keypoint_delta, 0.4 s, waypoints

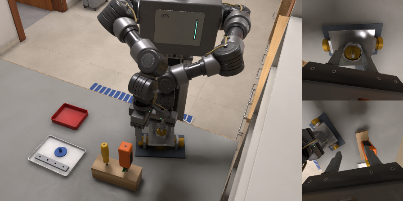R -3 828 718, 0 100 0, -32 0 -95, 64. L 79 995 859, 0 100 0, -96 0 29, 52. Base. Camera 1094, 2 69 73, 100 -3 0

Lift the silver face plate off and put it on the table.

R500500500500500500500500500 L502437500512500497489500504 B500500500
